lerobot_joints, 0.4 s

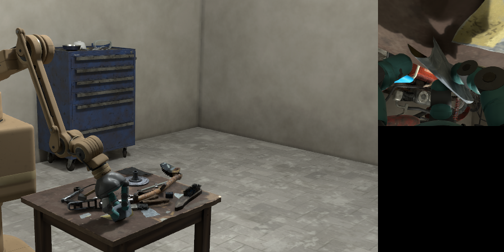R joints 77 71 153 13 60 -102, 229 -679 650, 30 -45 -84, 91 40 11, 30, tips 0 -45 120, 20 12 119, -6 3 117. Torso joints 20. Camera -617 -1948 1262, 65 73 -22, 75 -66 3
{"j1.pos": 77.1, "j2.pos": 71.2, "j3.pos": 153.1, "j4.pos": 12.9, "j5.pos": 59.8, "j6.pos": -102.3, "grip.pos": 22, "thumb_x.pos": 0.0, "thumb_y.pos": -45.3, "thumb_z.pos": 119.6, "index_x.pos": 20.5, "index_y.pos": 11.8, "index_z.pos": 119.4, "middle_x.pos": -5.7, "middle_y.pos": 3.3, "middle_z.pos": 117.4, "t1.pos": 19.9}

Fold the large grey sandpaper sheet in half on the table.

{"j1.pos": 76.5, "j2.pos": 67.6, "j3.pos": 149.4, "j4.pos": 9.1, "j5.pos": 67.8, "j6.pos": -87.1, "grip.pos": 13, "thumb_x.pos": 0.0, "thumb_y.pos": -26.4, "thumb_z.pos": 119.7, "index_x.pos": 19.8, "index_y.pos": 11.3, "index_z.pos": 119.7, "middle_x.pos": -8.8, "middle_y.pos": 4.6, "middle_z.pos": 119.0, "t1.pos": 19.9}
